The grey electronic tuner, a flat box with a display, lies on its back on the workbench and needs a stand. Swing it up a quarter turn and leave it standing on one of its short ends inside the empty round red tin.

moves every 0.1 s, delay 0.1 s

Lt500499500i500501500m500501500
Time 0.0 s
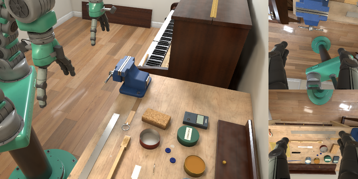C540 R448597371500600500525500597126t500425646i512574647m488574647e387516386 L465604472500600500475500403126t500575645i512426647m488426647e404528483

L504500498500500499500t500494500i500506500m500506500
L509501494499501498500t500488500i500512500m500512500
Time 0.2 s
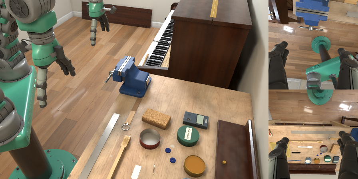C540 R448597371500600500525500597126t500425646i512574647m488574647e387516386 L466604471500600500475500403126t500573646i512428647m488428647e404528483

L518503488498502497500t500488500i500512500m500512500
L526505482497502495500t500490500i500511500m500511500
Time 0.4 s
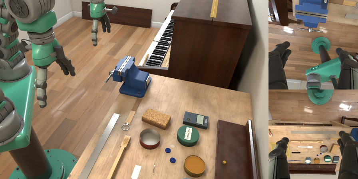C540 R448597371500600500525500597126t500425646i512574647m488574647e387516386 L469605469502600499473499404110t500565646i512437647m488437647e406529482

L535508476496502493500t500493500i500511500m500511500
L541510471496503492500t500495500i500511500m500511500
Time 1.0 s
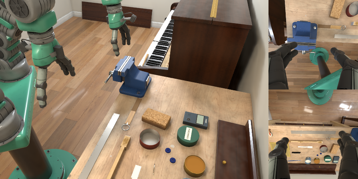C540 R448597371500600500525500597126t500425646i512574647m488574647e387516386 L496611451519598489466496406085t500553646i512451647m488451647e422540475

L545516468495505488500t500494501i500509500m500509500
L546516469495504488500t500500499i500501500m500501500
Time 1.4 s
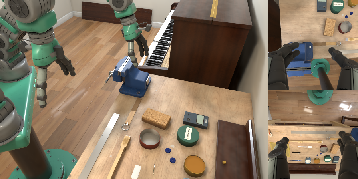C540 R448597371500600500525500597126t500425646i512574647m488574647e387516386 L518619436535592481459497409078t500550646i512455647m488455647e432551469

L544520470495505486500t500498500i500498500m500498500
L543523470495505486500
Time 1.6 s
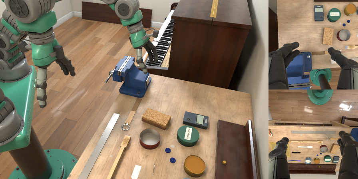C540 R448597371500600500525500597126t500425646i512574647m488574647e387516386 L527623429542588476455497411069t500544646i512457647m488457647e437556466

L543524470495504485500t500506500
L542525471495504484500
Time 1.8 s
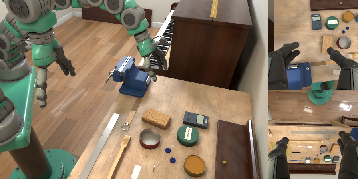C540 R448597371500600500525500597126t500425646i512574647m488574647e387516386 L534626424548584473453499412076t500547646i512454647m488454647e441563464

L541530472495505484500
L540532472495505483500
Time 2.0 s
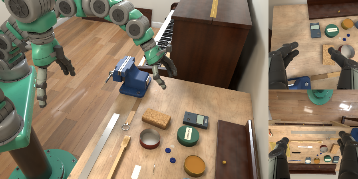C540 R448597371500600500525500597126t500425646i512574647m488574647e387516386 L545634417557576468449502414077t500548646i512453647m488453647e445571461

L538534473495504482500
L536538474496504482500
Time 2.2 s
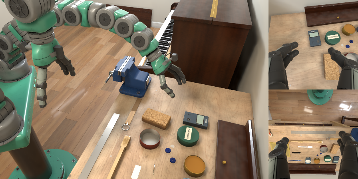C540 R448597371500600500525500597126t500425646i512574647m488574647e387516386 L552639412563569465447504415077t500548646i512453647m488453647e449580459

L532535478496504483500
L527532482496503485500
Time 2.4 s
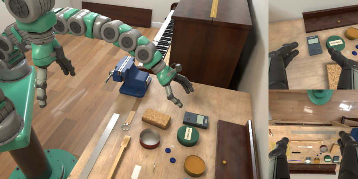C540 R448597371500600500525500597126t500425646i512574647m488574647e387516386 L559646407569561461445508417078t500548645i512453647m488453647e453589456

L519524488497502487500
L512518492498501491500
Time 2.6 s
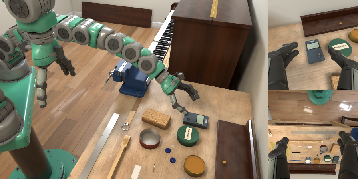C540 R448597371500600500525500597126t500425646i512574647m488574647e387516386 L563651405573554458445511417078t500548645i512453647m488453647e455596455

L506511496499500495500
L503504498
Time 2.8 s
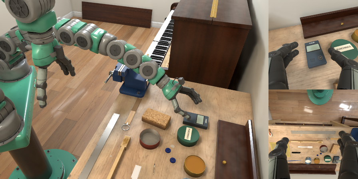C540 R448597371500600500525500597126t500425646i512574647m488574647e387516386 L565654403575551458445513417078t500548645i512453647m488453647e456600455

L501500500
hold
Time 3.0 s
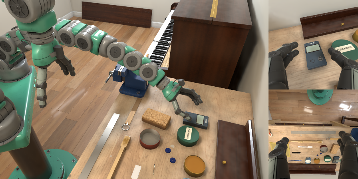C540 R448597371500600500525500597126t500425646i512574647m488574647e387516386 L565654403576550458445513417078t500548645i512453647m488453647e456600455

hold
L499504500
L498510501
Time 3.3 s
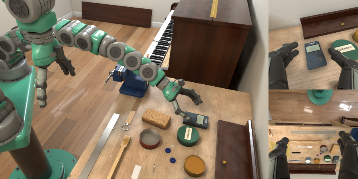C540 R448597371500600500525500597126t500425646i512574647m488574647e387516386 L565654403576550458445513417078t500548645i512453647m488453647e456600455

L498516501
L498520499500501499500
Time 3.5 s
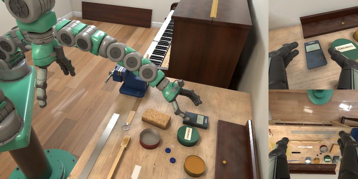C540 R448597371500600500525500597126t500425646i512574647m488574647e387516386 L564657404576550458445513417078t500548645i512453647m488453647e456602455

L499519500
L500515500500500500500t500499500
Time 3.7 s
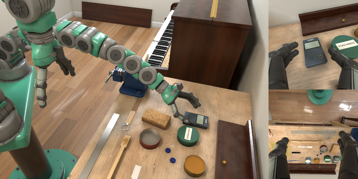C540 R448597371500600500525500597126t500425646i512574647m488574647e387516386 L564661404576550458445514418078t500548645i512453647m488453647e457605456

L500510500t500498500i500501500m500501500
L500507500t500492500i500505500m500505500
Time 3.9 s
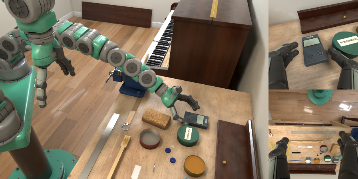C540 R448597371500600500525500597126t500425646i512574647m488574647e387516386 L564664403576550458445513418077t500548645i512453647m488453647e457606456

R500500500 L500504500t500498500i500502500m500502500
Lt500494500i500504500m500504500
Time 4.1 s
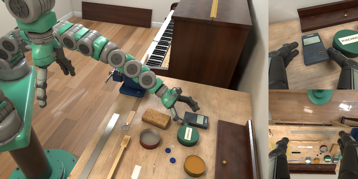C540 R448597371500600500525500597126t500425646i512574647m488574647e387516386 L564665404576550458445514417070t500543646i512456647m488456647e457607456

Lt500487499i500510499m500510499
Lt500480497i500516498m500516498
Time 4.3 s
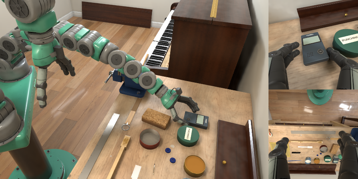C540 R448597371500600500525500597126t500425646i512574647m488574647e387516386 L564665404576550458445513417068t500542646i512457647m488457647e457607456

Lt500477495i500519497m500519497
Lt500479494i500518497m500522496
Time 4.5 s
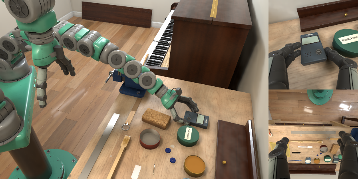C540 R448597371500600500525500597126t500425646i512574647m488574647e387516386 L564665404576550458445513418054t500534645i512467646m488460646e457607456

Lt500480495i500513498m500524496
Lt500481495m500527495
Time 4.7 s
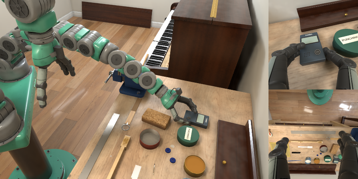C540 R448597371500600500525500597126t500425646i512574647m488574647e387516386 L564665404576550458445513418047t500532644i512477644m488459646e457607456

Lt500481495i500505499m500528495
Lt500482496i500502500
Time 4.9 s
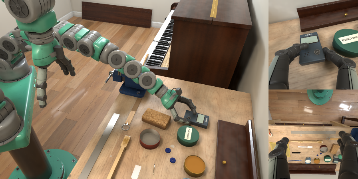C540 R448597371500600500525500597126t500425646i512574647m488574647e387516386 L564665404576550458445513418044t500531644i512482643m488459647e457607456

Lt500483496i500500501m500524496
L500498500t500485497i500498501m500523497
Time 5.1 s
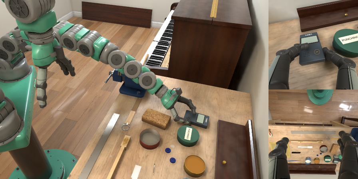C540 R448597371500600500525500597126t500425646i512574647m488574647e387516386 L564665404576550458445513418044t500531645i512483644m488458647e457607456

L500493500501501499500t500486497i500497501
L500486500503503498500t500487497m500522497
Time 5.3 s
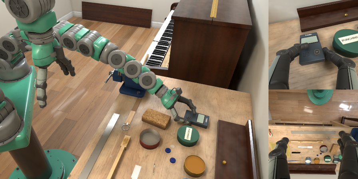C540 R448597371500600500525500597126t500425646i512574647m488574647e387516386 L564664403576550458445514418044t500531645i512482644m488458647e457606456

L500478501507508496500t500488498i500497501m500521497
L499471500511513494500i500498500m500523496
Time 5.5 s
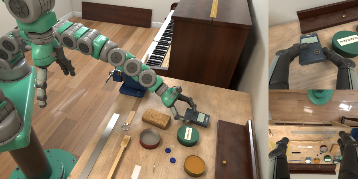C540 R448597371500600500525500597126t500425646i512574647m488574647e387516386 L564660403575550456441519421045t500532645i512480644m488458647e457604457

L498470500514517491500m500524496
L495473497517521489500t500488497i500499500m500523496e502495519
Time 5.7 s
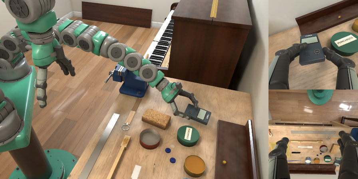C540 R448597371500600500525500597126t500425646i512574647m488574647e387516386 L563653403572550452432534435046t500532645i512479644m488459647e457602461

L492480497519522488500e502500519
L489483494519523488500e502504518
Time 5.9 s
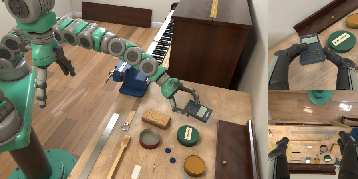C540 R448597371500600500525500597126t500425646i512574647m488574647e387516385 L561650402569551449428545447046t500532645i512479644m488459647e457601464

L487487494518523489500e502508517
L485491492518522489500t500486497i500501500e503510514
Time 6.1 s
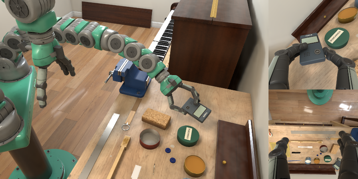C540 R448597371500600500525500597126t500425646i512574647m488574647e387516385 L559647401565553445425557466046t500533645i512479645m488459647e457602467

L483493491519522489500
L482491490519523488500
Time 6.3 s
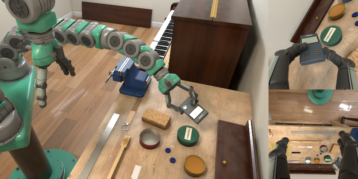C540 R448597371500600500525500597126t500425646i512574647m488574647e387516385 L555645399560556443426566487046t500533645i512479645m488459647e457604469

L481491491519523489500
L479491489518522489500
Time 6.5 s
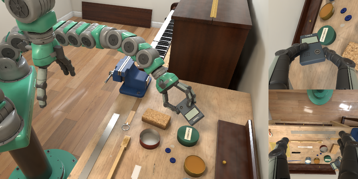C540 R448597371500600500525500597126t500425646i512574647m488574647e387516386 L551643397556559442432573508046t500533645i512480644m488459647e458605470

L479492489518522489500
L477492488519523489500
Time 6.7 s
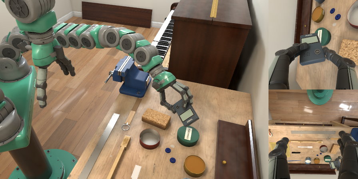C540 R448597371500600500525500597126t500425646i512574647m488574647e387516386 L546642394551563441440575528046t500533645i512480644m488459647e457606469

L477490487519523488500t500487497i500499500
L477492487519522489500
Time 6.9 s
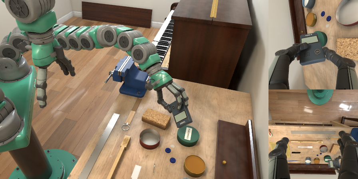C540 R448597371500600500525500597126t500425646i512574647m488574647e387516386 L541640392547567442453575548046t500533645i512480644m488459647e457606467

L477493487519522489500
L478494488519522489500
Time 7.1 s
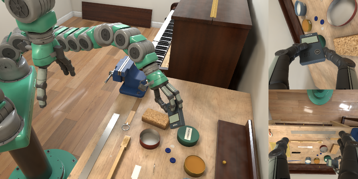C540 R448597371500600500525500597126t500425646i512574647m488574647e387516386 L536638389544571445468570564046t500533645i512479645m488459647e456605464

L478494487519522489500
L479494488519522489500
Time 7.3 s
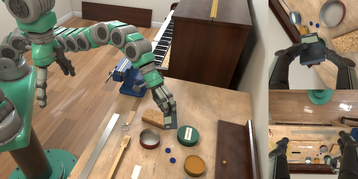C540 R448597371500600500525500597126t500425646i512574647m488574647e387516386 L531638387542575448485562577046t500533645i512479645m488459647e454603461

L480494488518522489500t500486496m500523496
L482495489519521489500
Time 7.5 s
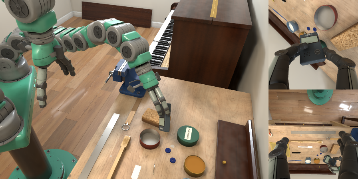C540 R448597371500600500525500597126t500425646i512574647m488574647e387516386 L527637384540578452503552586046t500533645i512479645m488459647e452600457

L483497491519521489500
L484499491519521489500
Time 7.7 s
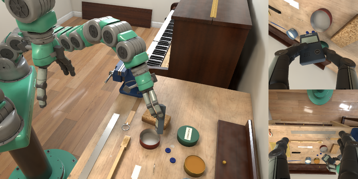C540 R448597371500600500525500597126t500425646i512574647m488574647e387516386 L523636382539581457521538590046t500532645i512479645m488459647e450597452

L488503493519521489500t500485497i500502500m500524496
L489506493519522489500
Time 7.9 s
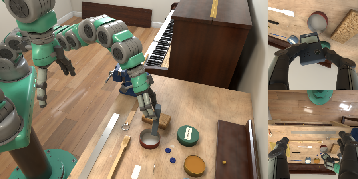C540 R448597371500600500525500597126t500425646i512574647m488574647e387516386 L521636381540583462538523590046t500532645i512479645m488459647e447594448

L492508496519522489500
L494507497518520489500
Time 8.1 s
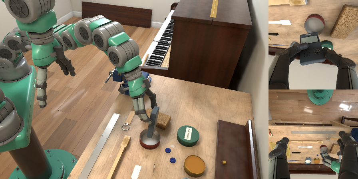C540 R448597371500600500525500597126t500425646i512574647m488574647e387516386 L519639380541585468556503583045t500532645i512480644m488459647e445593445

L496505498516518490500t500486497i500499500m500521497
L498503498513515492500t500487497i500498500m500520497
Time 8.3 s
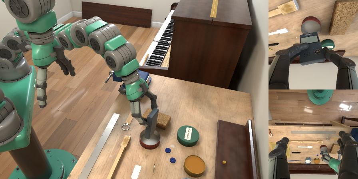C540 R448597371500600500525500597126t500425646i512574647m488574647e387516386 L518639380543586472564493577045t500532645i512480644m488459647e443592443

L499503499509510495500t500488497
L500502500506506497500i500498500m500521496
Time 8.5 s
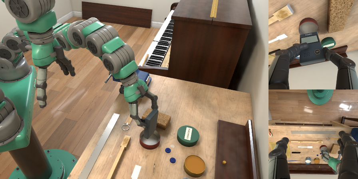C540 R448597371500600500525500597126t500425646i512574647m488574647e387516386 L518640380544586474570485570046t500532645i512479645m488459647e442592441

Li500499500m500522496
Lt500486497i500501500m500523496
